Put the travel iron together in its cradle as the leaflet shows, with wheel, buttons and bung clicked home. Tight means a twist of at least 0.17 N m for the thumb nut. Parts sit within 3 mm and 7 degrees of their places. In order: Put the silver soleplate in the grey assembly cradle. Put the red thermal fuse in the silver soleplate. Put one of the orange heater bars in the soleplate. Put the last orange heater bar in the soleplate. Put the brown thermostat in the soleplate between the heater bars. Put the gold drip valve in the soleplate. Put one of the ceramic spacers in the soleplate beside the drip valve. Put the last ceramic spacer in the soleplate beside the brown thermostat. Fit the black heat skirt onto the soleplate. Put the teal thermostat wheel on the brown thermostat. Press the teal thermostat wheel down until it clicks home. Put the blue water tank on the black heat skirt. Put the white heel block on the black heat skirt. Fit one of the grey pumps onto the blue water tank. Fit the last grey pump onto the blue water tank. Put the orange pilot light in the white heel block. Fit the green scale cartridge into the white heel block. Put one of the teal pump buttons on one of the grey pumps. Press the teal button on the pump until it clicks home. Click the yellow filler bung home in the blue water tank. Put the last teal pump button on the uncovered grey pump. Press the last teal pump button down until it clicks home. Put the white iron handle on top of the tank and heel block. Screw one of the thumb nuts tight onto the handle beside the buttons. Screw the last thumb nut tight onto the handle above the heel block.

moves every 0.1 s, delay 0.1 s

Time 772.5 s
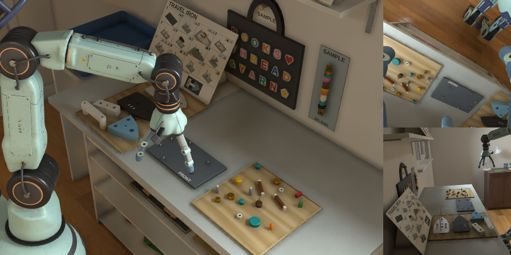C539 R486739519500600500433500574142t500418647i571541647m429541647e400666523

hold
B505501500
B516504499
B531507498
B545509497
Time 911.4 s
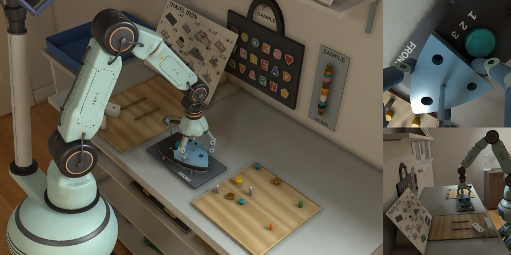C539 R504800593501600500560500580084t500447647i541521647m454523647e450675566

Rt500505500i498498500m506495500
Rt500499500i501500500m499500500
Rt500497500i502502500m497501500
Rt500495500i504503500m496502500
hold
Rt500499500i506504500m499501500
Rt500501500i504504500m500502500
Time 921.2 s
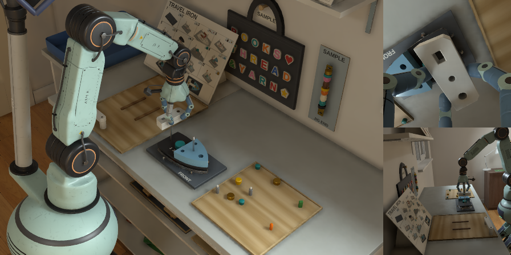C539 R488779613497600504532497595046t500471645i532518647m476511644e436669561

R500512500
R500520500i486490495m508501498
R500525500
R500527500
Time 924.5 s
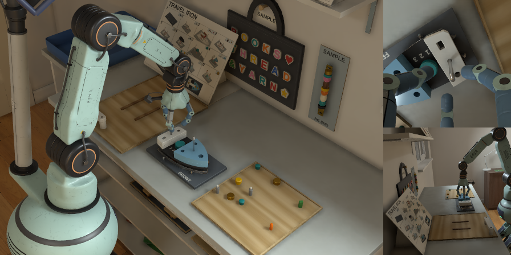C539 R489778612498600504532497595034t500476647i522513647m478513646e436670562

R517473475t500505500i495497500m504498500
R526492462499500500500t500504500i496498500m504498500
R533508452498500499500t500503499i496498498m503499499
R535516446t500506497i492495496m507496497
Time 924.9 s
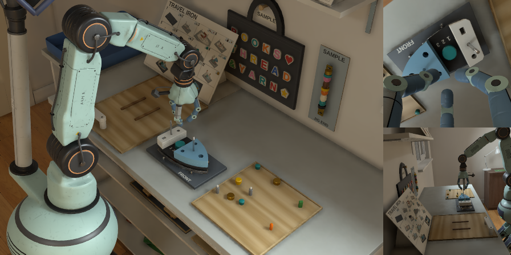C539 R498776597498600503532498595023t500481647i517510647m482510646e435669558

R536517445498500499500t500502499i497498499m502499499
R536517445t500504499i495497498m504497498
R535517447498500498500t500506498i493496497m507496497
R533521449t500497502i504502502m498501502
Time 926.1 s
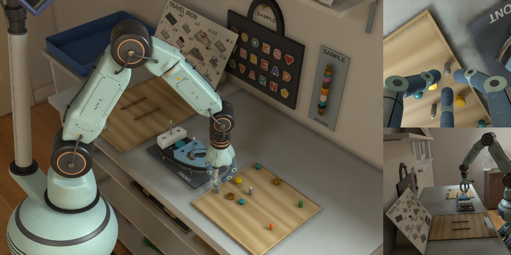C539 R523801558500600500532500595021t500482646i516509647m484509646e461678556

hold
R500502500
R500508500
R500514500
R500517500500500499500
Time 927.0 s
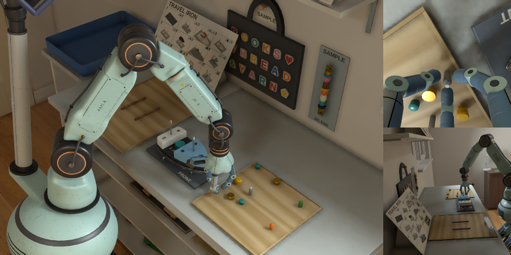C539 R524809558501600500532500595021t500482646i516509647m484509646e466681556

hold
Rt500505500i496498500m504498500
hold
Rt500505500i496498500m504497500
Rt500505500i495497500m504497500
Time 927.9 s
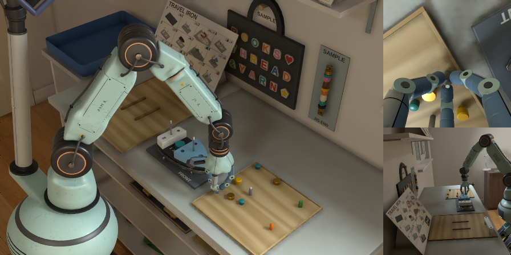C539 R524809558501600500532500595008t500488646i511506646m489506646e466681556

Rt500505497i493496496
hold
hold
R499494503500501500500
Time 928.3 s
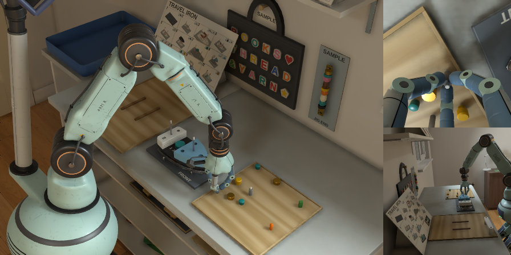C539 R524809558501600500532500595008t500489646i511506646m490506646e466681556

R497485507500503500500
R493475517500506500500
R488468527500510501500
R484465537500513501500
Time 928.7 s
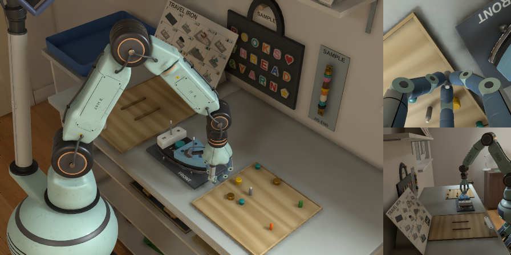C539 R521799565501600500541500591008t500489646i511506646m490506646e458677558

R482465544500515500500
R481465546500516500500
R481465546500516501500
R481468545500516501500
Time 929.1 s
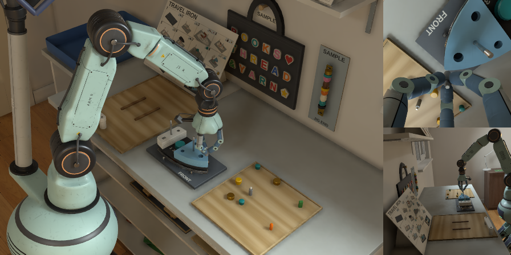C539 R512784584501600499561500579008t500489646i511506646m490506646e445672560

R482472543500515501500
R486490534501512501500
R490509525501509501500
R495527513
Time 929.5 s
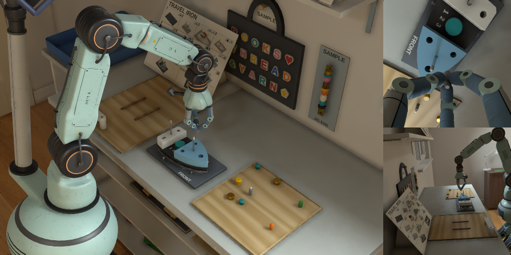C539 R506780600500600499575501566008t500489646i511506646m490506646e442671562

R498535505
R499530500
R500517500
R499508499
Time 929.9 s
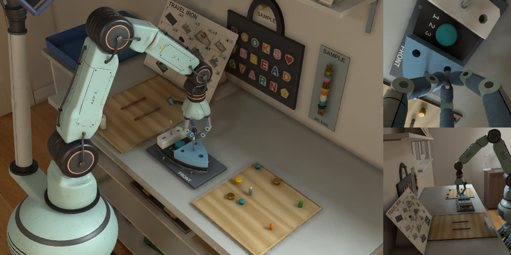C539 R506791601499600499575501566008t500489646i511506646m490506646e448674566

hold
R500500500500501500500
hold
hold
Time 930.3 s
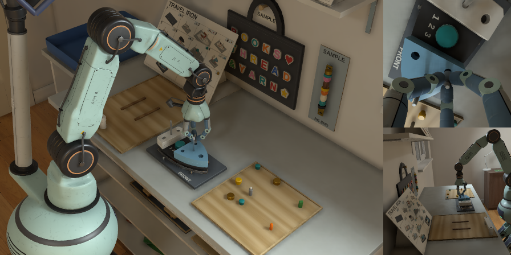C539 R505791601499600499576501565008t500489646i511506646m490506646e448674566

hold
R500502500501500499500
R501504500
R500505500500499499500
R500505500
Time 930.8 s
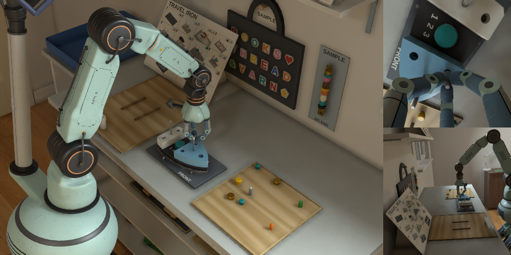C539 R506793601500600500575500566008t500489646i511506646m490506646e448675566

R500504500
R500504500
R500505500
R500505500
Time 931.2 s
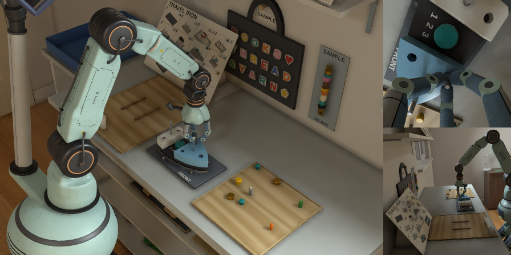C539 R506795601501600500575500566008t500489646i511506646m490506646e449675567

R500505500
R500504500
hold
hold
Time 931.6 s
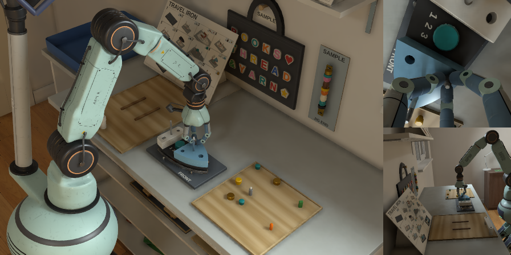C539 R506796601501600500575500566008t500489646i511506646m490506646e450676567

hold
Rt500503499i497498498m503498498
Rt500501500i499500500m501500500
Rt500498500i502501500m498501500
Rt500497500i502501500m498501500
hold
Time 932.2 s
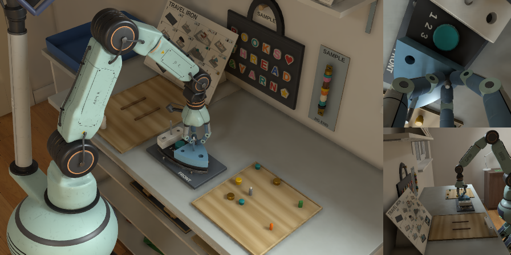C539 R506796601501600500575500566012t500487646i512507646m488507646e450676567

hold
Rt500499500i501501500m499501500
Rt500499500m499501500
Rt500499500i501501500
Rt500499500
hold
R500495500t500497500i502501500m498502500
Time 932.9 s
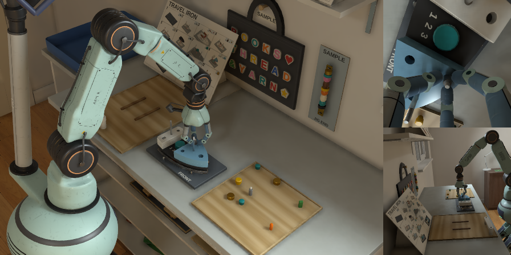C539 R506796601501600500575500566016t500484646i514508646m486508646e450676567

R500486500
R501472499
R502457498500501500500
R508458492
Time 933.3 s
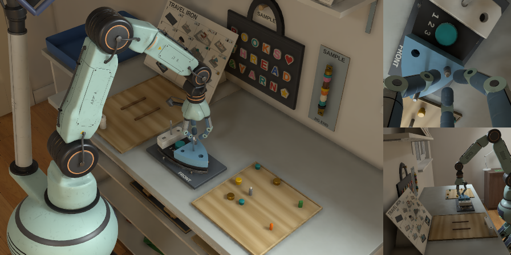C539 R506784600501600500575499566021t500481646i516509646m485509646e444672564

R518475482500502500500
R530495472500504500500
R539512463500505500500
R542523458500505500500
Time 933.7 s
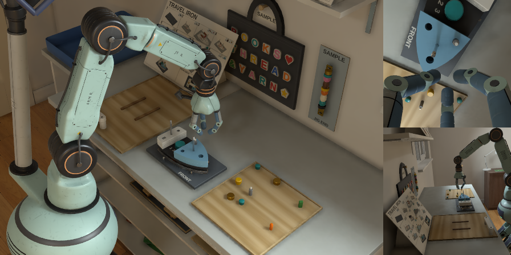C539 R518780589501600501579499562021t500481646i516509646m484509646e448673561

R543526456500505500500
R544526455499505500500
R545526455499505499500
R542526458499504499500
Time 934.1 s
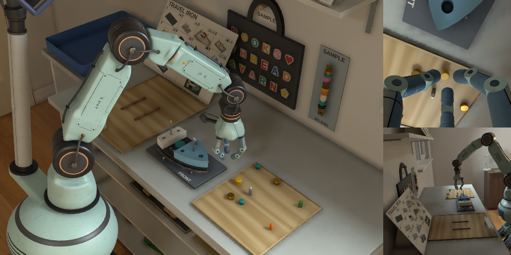C539 R539792567500600501583500555021t500481646i516509646m484509646e464681559

R538526462499504499500
R530523470500504499500
R519516481
R510509491
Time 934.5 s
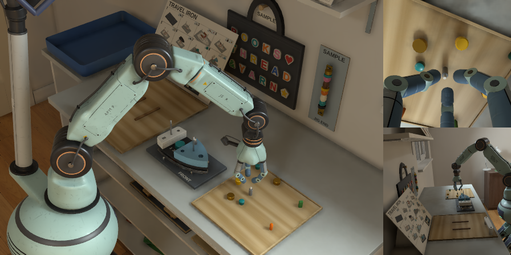C539 R549800556500600501586499552021t500481646i516509646m484509646e477689555

R503504497
hold
hold
hold
R500507500
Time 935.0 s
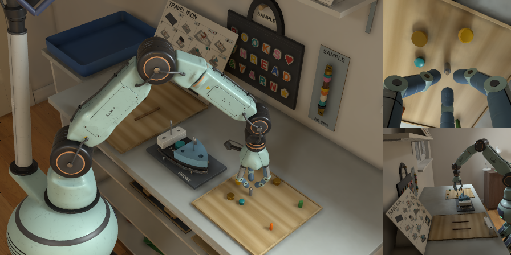C539 R550801555501600501586499552021t500481646i516509646m484509646e478690554

R500515500
R500518501499501500500
R500516501
R499510500500500500500
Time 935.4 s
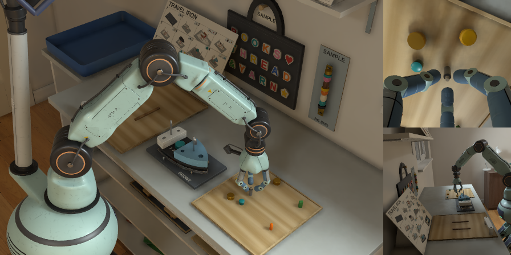C539 R550807555501600500586499551021t500481646i516509646m484509646e481693555

hold
R500500500
hold
hold
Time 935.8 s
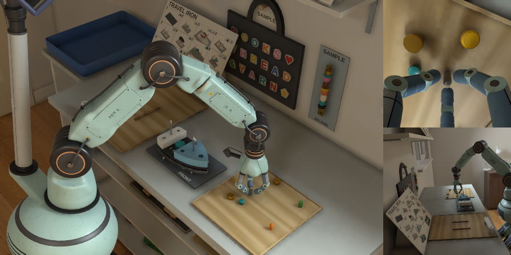C539 R550809556501600500586499551021t500481646i516509646m484509646e481693555

hold
Rt500504500i497498500m503498500
hold
Rt500504500i496498500m503498500
Rt500504500i496498500m504498500
Rt500504500i496498500m503498500
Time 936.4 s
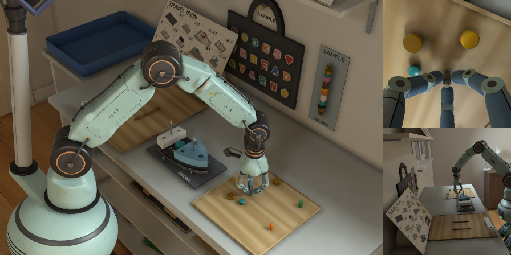C539 R550809556501600500586499551013t500486646i512507646m487508646e481693555

Rt500504500i496498500m504498500
Rt500501499i498498498m502498498
Rt500504497i494496496m506496496
Rt500505497i492495495m508495495
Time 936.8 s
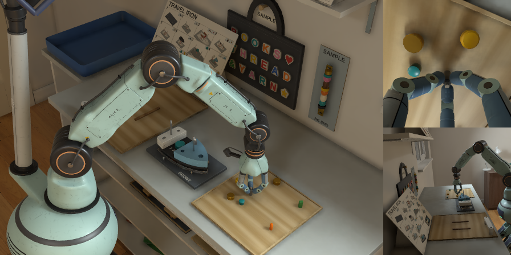C539 R550809556501600500586499551009t500487646i511506646m489506646e481693555

Ri493496496m507496496
hold
hold
R497494502
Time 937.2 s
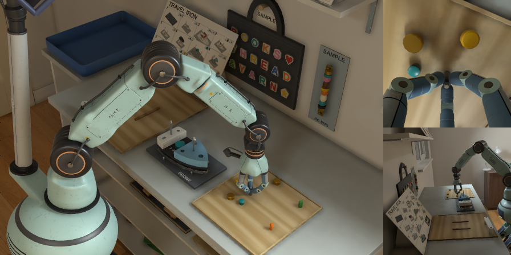C539 R550809555501600500586499551008t500488646i510506646m490506646e481693555

R493487505500501500500
R483478511500502500500
R472473518500502500500
R462472524500503500500
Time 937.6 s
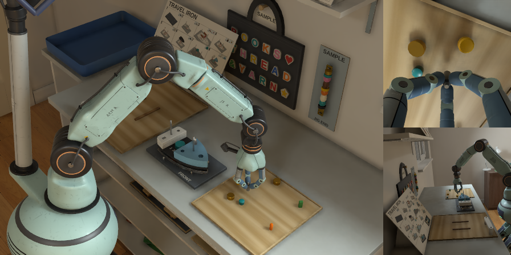C539 R545802559501600500587499550008t500488646i510506646m490506646e473686557

R455473528500504501500
R453474530500504501500
R454474530500504501500
R453474530500505501500
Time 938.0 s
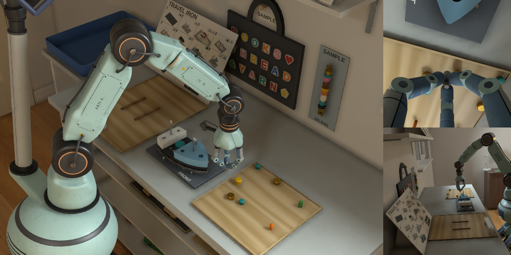C539 R523789573501600500590499544008t500488646i510506646m490506646e454675559

R453475529501505501500
R454475529501504501500
R455478529500504501500
R462491524500503501500
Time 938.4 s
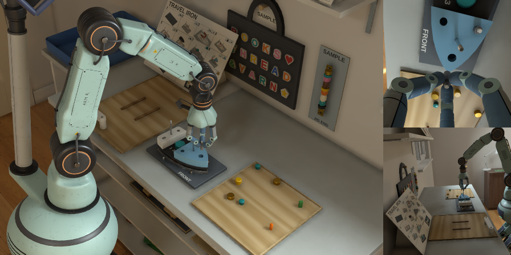C539 R506779584501600500592499539008t500488646i510506646m490506646e436669557

R472507518500502501500
R484523511
R493533505501501501500
R497529502
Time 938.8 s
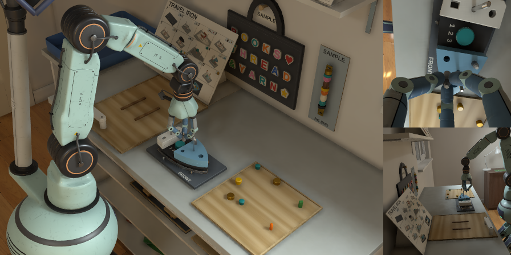C539 R495787591501600500593500536008t500488646i510506646m490506646e436669558

R499517500
R500507499
hold
hold
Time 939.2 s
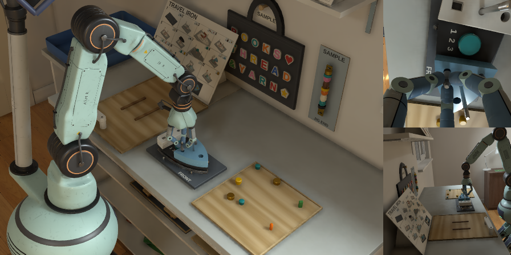C539 R495791591500600500593500536008t500488646i510506646m490506646e439670560

hold
R500501501
R500504501
R500505500
R500504500
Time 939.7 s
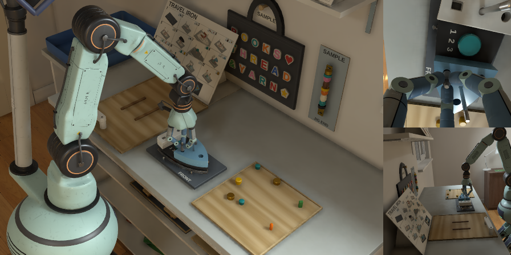C539 R495793591500600500593500536008t500488646i510506646m490506646e440670560

R500504500
R500504500
R500505500
R500505500
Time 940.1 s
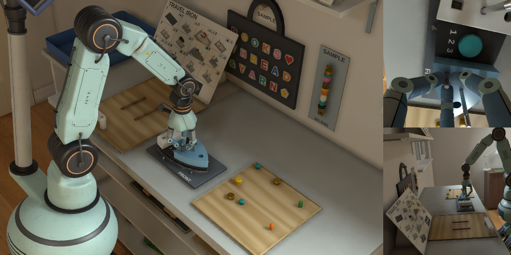C539 R495794591500600500593500536008t500488646i510506646m490506646e441671561

R500505500
R500504500t500506497i494497497m506497497
R500503500
hold
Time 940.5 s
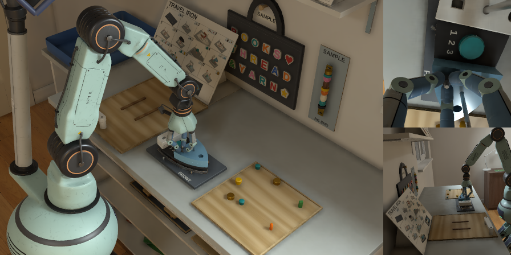C539 R495796591500600500593500536008t500488646i510506646m490506646e442671562

hold
Rt500504498i495497498m504497498
Rt500501499i498499499m501499499
Rt500499500i501500500m499501500
Rt500497500i503501500m498501500
Ri502501500m498501500
hold
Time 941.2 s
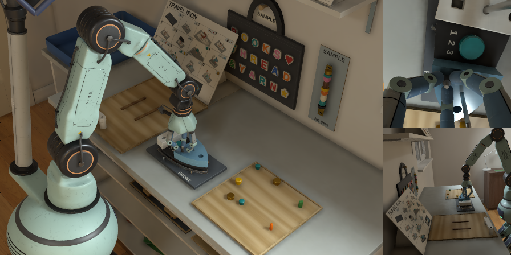C539 R495796591500600500593500536013t500485646i512507646m488507646e442671562

Ri502501500m499501500
Rt500499500i502501500m499501500
Rt500499501m499501501
Rt500499501i501501501
Rt500499501
R500499500t500499500i501501500m499500500
R500492500
R500481500
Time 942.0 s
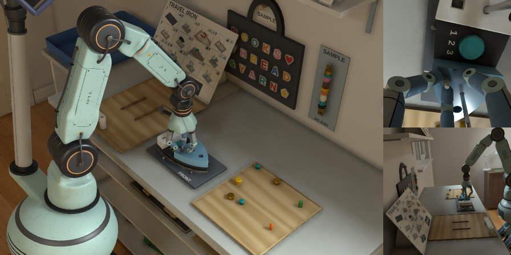C539 R495795592500600500593500536018t500483647i515508646m485508647e441671561

R501467499
R503457497
R511462489500501501500
R520476480499503501500
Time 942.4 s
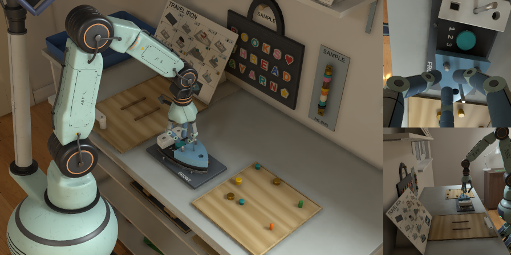C539 R496780590501600501593499536019t500483647i515509646m485508647e433668556

R530494470499505500500
R537508462500506500500
R541516457500506500500
R542518455499506499500
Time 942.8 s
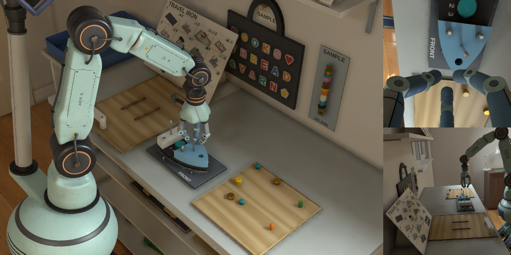C539 R509779576499600501596500529019t500483646i515509646m485508647e441670557

R542518455499506499500
R542518455499506499500
R542518455499506499500
R542518456499506499500
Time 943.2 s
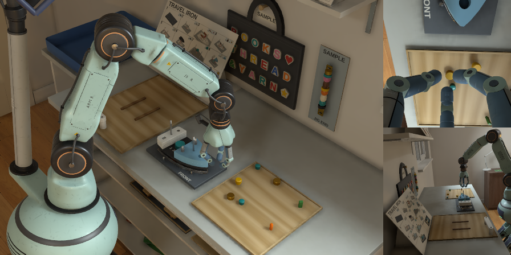C539 R527786556500600500598500520019t500483646i515509646m485508647e458676554

R542518456500506499500
R542518456500507499500
R542518456499507499500
R542519457499506499500
